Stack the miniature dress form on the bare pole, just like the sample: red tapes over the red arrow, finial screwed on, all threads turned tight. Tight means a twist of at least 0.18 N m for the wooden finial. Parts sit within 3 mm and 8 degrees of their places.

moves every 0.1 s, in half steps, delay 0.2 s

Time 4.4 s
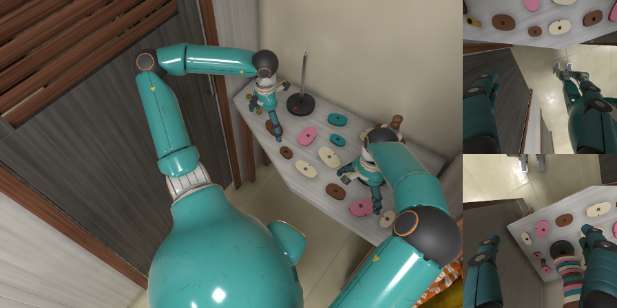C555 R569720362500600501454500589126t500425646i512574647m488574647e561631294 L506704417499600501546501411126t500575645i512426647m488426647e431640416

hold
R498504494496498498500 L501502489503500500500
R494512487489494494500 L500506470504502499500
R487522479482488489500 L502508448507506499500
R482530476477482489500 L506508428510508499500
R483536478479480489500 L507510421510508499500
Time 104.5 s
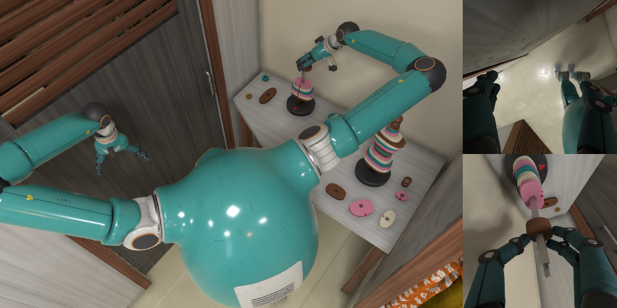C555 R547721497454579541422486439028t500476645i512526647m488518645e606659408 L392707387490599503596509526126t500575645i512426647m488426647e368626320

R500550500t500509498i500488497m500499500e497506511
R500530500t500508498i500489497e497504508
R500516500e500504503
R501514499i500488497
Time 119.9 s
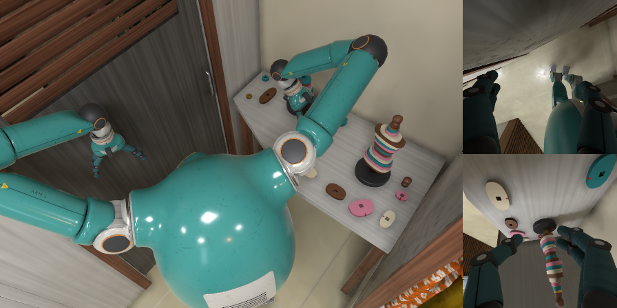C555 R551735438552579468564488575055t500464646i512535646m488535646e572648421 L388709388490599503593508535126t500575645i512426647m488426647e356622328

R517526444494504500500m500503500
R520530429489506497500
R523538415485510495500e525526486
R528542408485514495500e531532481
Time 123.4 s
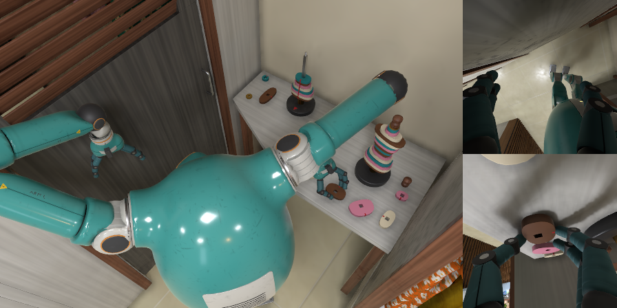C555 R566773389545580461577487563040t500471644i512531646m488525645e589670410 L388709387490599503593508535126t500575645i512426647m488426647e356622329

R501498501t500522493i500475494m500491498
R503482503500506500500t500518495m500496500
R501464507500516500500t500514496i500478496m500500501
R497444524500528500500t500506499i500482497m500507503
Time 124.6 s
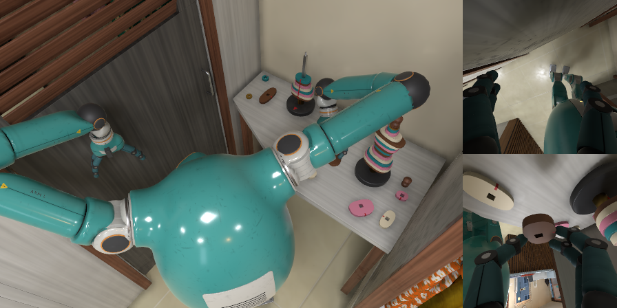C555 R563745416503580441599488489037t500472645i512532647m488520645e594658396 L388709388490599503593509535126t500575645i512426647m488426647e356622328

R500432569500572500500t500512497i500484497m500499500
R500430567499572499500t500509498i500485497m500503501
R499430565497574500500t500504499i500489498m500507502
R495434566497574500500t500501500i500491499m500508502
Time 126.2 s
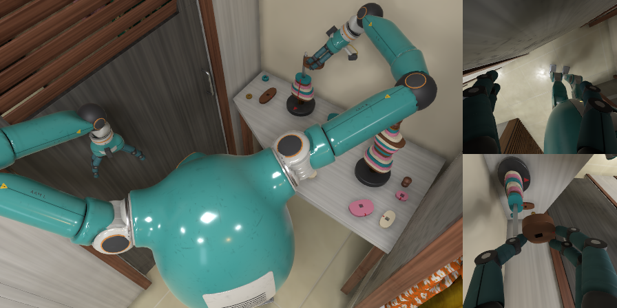C555 R550695484446579528440488421039t500471646i512531647m488523645e594654393 L388709388490599503593509535126t500575645i512426647m488426647e356622328

R486486550501526499500t500512496i500485496m500496499e483492526
R494494524501512499500t500510498i500486497m500499500
R498498507t500505499i500491498m500503501
R501506499500502500500t500504499i500490498m500504501
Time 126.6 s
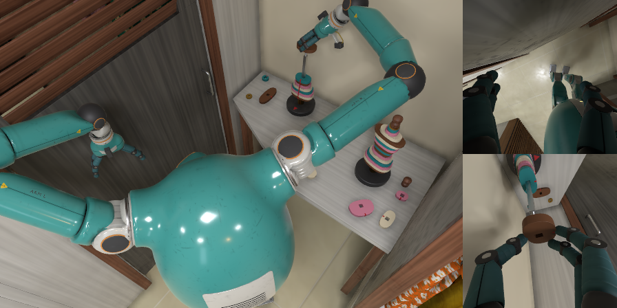C555 R547691496453579539425488435036t500472645i512532647m488520645e590653400 L388709388490599503593509535126t500575645i512426647m488426647e356622328

hold
Rm500502500
R500500500t500506499
Rt500507499i500490498m500499500
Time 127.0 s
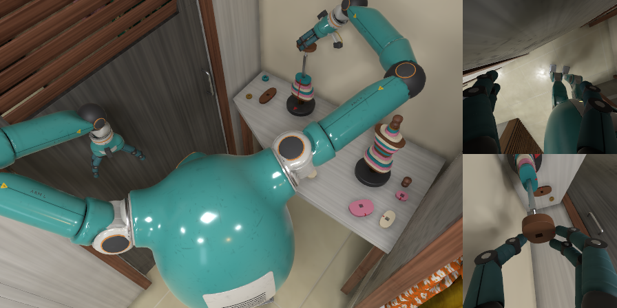C555 R547692496454579540424488436040t500471646i512531647m488524646e590653400 L388709388490599503593509535126t500575645i512426647m488426647e356622328

Ri500489498
R500502500
R500510500t500507498
R501520501503498500500
R501528501t500506498i500490498m500501500
R501532501t500506499
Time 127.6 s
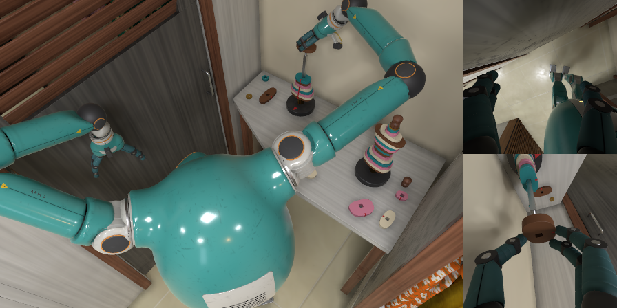C555 R547694496453579540425488435039t500471646i512531647m488522646e591654400 L388709388490599503593508535126t500575645i512426647m488426647e356622328

R500526500
R500522500
R500518500i500489498m500499500
R500518500
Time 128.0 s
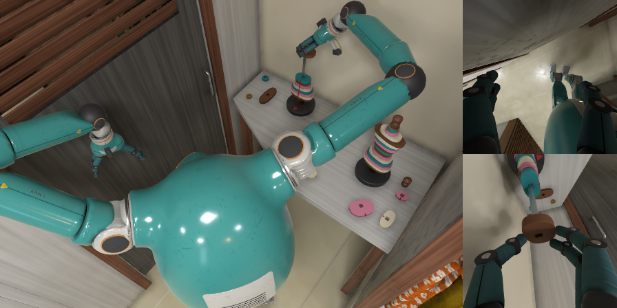C555 R547700496453579540425489435039t500471646i512531647m488523646e591654400 L388709388490599503593508535126t500575645i512426647m488426647e356622328

R500518500
R500520500i500490498
R500530500
R500542500m500501500
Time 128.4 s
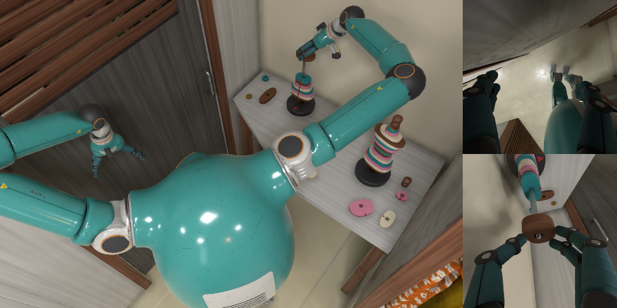C555 R547704496453579540425489435039t500471646i512531647m488522646e591655400 L388709388490599503593508535126t500575645i512426647m488426647e356622328

R500560500
R500574500i500491498
R500576500
R500566500
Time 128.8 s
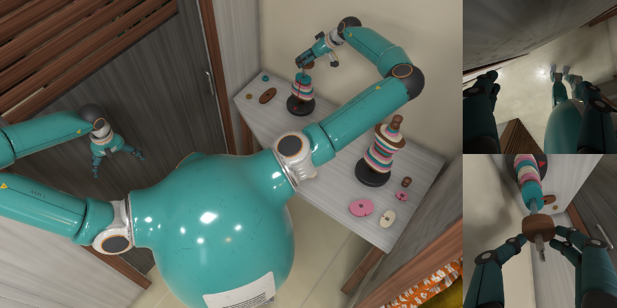C555 R547716496453579540425489435039t500471646i512531647m488523646e591657401 L388709388490599503593508535126t500575645i512426647m488426647e356622328

R500548500
R501532499
R501518499
R500512500
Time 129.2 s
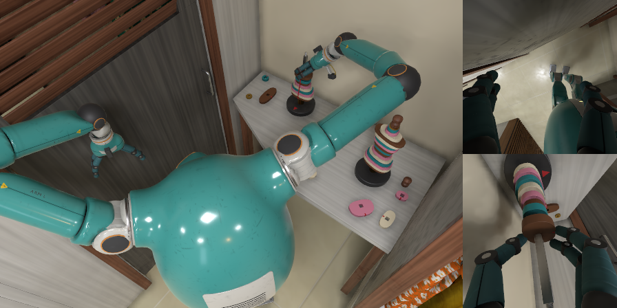C555 R547727496453579540425489435039t500471646i512531647m488523646e590659403 L388709388490599503593509535126t500575645i512426647m488426647e356622328

hold
R500502500
hold
hold
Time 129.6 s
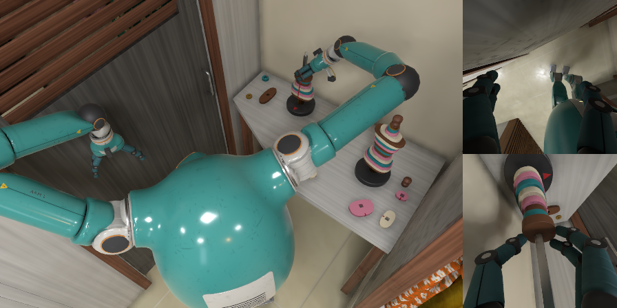C555 R547729496453579540425489435039t500471646i512531647m488523646e590659404 L388709388490599503593508535126t500575645i512426647m488426647e356622328

Rt500503499i500495499
R500498500t500501500i500500501
Rt500498500i500502500m500502500
R500498500t500499500i500501500m500501500
R506490495t500498500i500501499m500503500
R509482486501498499500t500497500i500502500m500503500
R517482471501494499500t500489500i500511500m500515501
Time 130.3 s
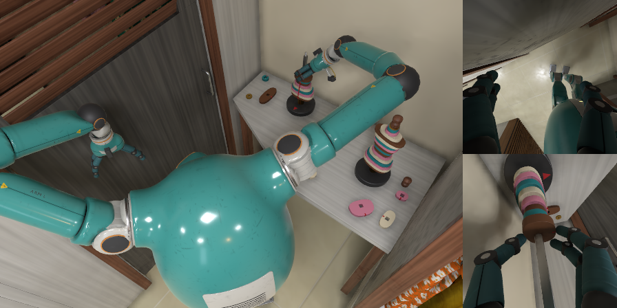C555 R547728496453579540425489435043t500469646i512533647m488524646e591659403 L388709388490599503593509535126t500575645i512426647m488426647e356622328

R524488457500492500500t500487500i500512500m500517501
R526498450500492500500i500508499
R521510452500492500500m500508500
R520516453499492499500
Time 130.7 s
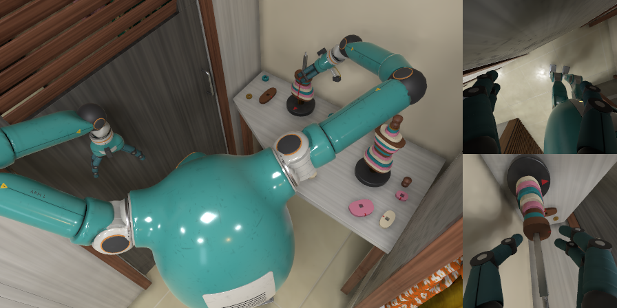C555 R551725489452579539428490432064t500458646i512542647m488538647e594657395 L388709388490599503593508535126t500575645i512426647m488426647e356622328

R518518451499490499500t500500499
R514518450500490500500
R511518450500490500500e510506467
R509520449499490499500e510508467
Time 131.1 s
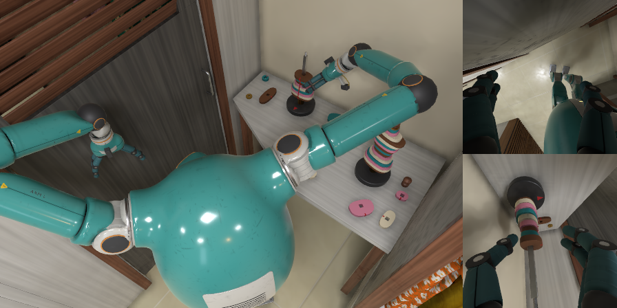C555 R555729479450579536432490427070t500456646i512544646m488543647e596656388 L388709388490599503593508535126t500575645i512426647m488426647e356622328

R504518451497492500500e507502469
R503516452497496500500
R497516452494496500500
R496516450494498500500
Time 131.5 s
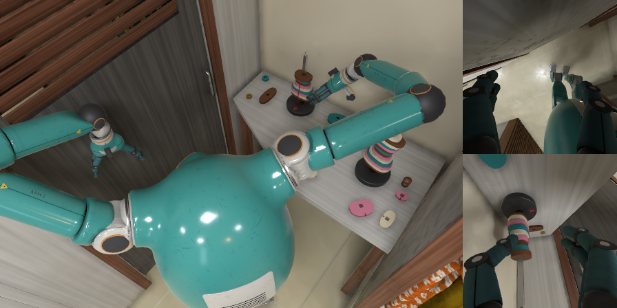C555 R557733468449580532437490423070t500456645i512544646m488543647e598656380 L388709388490599503593508535126t500575645i512426647m488426647e356622328

R494518449493500498500
R488522433489498494500
R479526414486492491500
R476528401485486486500
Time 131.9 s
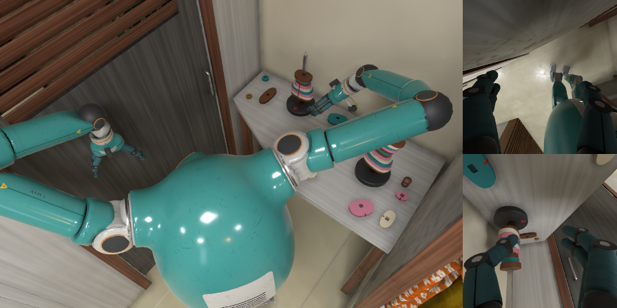C555 R556737457450582528437487423070t500456645i512544646m488543647e599655374 L388709388490599503593508535126t500575645i512426647m488426647e356622328

R476528398485482484500
R483530400484478482500e496488471
R492530400486474481500e496490474
R500528404488472484500e494488473
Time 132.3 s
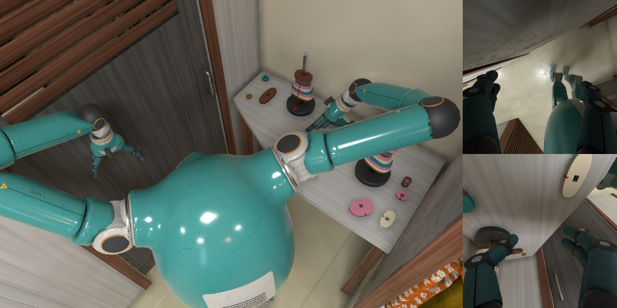C555 R552743435457589514444486418070t500456645i512544646m488543647e598651366 L388709388490599503593509535126t500575645i512426647m488426647e356622328

R506522404491472487500e492484467
R514514402495474491500e486482445
R520504405502476496500e479480422
R520498423505480503500e477484424
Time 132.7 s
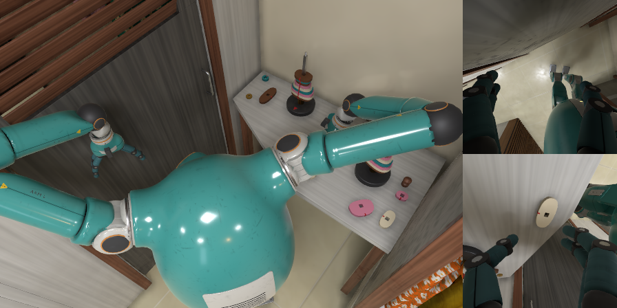C555 R553749414466594499460485410070t500456645i512544646m488543647e596648357 L388709388490599503593509535126t500575645i512426647m488426647e356622328

R519496443507484507500e479482444
R517498453505488509500e471454483
R515498454502488509500e463424525
R521500449502484511500e464428543
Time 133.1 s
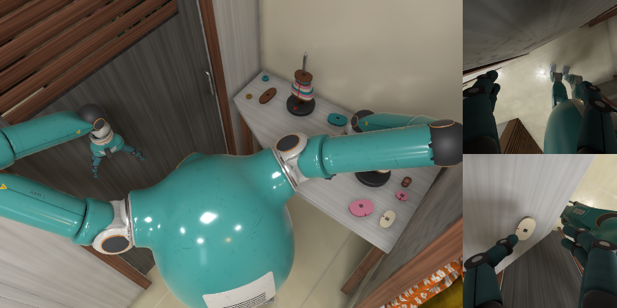C555 R557748398464593499473488404070t500456645i512544646m488543647e591642345 L388709387490599503593508535126t500575645i512426647m488426647e356622328

R532502442503480516500e477460526
R537504440502478520500e496492504
R530504449502476523500e509514495
R525506459502476523500e517520504
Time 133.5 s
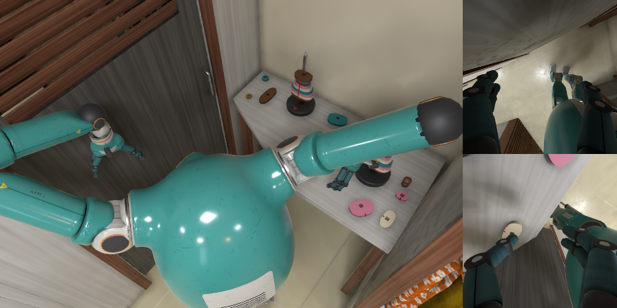C555 R562749387456590495486488402070t500456645i512544646m488543647e585632350 L388709388490599503593508535126t500575645i512426647m488426647e356622328

R523510463502476520500e516518518
R525514465502478517500e515514526
R529520466501484510500e516514534
R534524469500490506500e515514535
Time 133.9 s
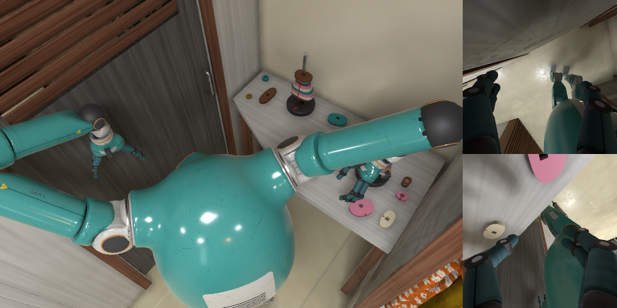C555 R568750377444582487505488401070t500456645i512544646m488543647e589636353 L388709388490599503593508535126t500575645i512426647m488426647e356622329

R534526472500494503500e515516538
R533526476500498503500e515518541
R527524482499500501500e513516536
R521522487497502500500e511518536
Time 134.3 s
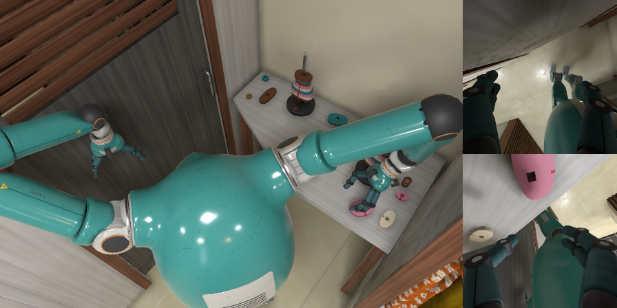C555 R575755371441579484512489401070t500456645i512544646m488543647e592640361 L388709388490599503593509535126t500575645i512426647m488426647e356622328

R519520491497504500500e509518537
R521520497e509518535
R524522506501502499500e510520532
R523524511503502497500e508520533
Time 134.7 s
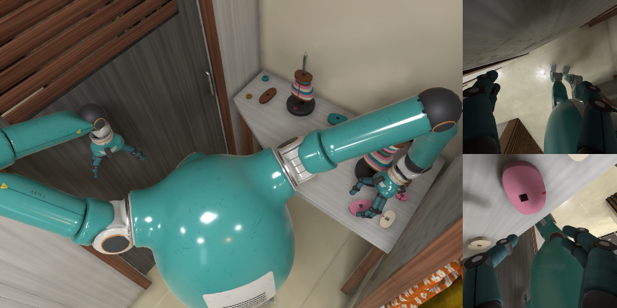C555 R579760368440578484510487401070t500456645i512544646m488543647e594643369 L388709388490599503593508535126t500575645i512426647m488426647e356622328

R520522514503502495500e506516527
R518516514
R511508509
R503502503501500499500
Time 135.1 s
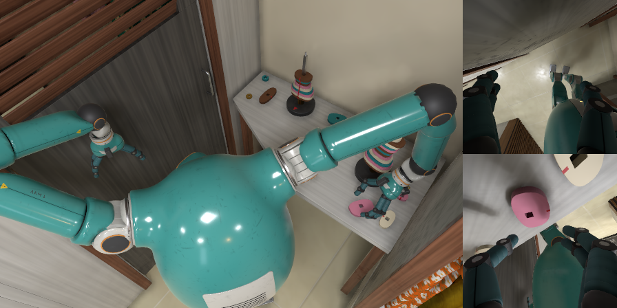C555 R584765371441580486509489401070t500456645i512544646m488543647e596647374 L388709388490599503593509535126t500575645i512426647m488426647e356622328

hold
hold
R500512500
R500524500e506522527
